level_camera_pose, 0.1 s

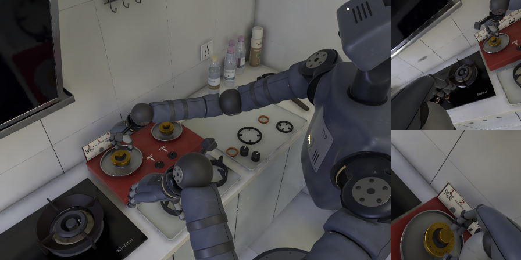R -293 877 873, -2 100 1, -86 -2 50, 40, tips 15 19 124, 23 74 125, 6 74 125, -10 40 66, -21 39 59. L -101 662 461, 0 100 0, 88 0 -48, 96, tips 15 12 123, 21 -106 124, 4 -106 125, -13 -107 122, -28 -104 102. Base. Camera 1026, -2 67 74, 100 3 0
R427719468498600501414498550040t500500500i500500500m500500500r500500500l500500500 L475665365500600500588500452096t500500500i500500500m500500500r500500500l500500500 B500500500

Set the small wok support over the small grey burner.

R440719467496600502411496546040r500500499 L475665366500600500588500452096
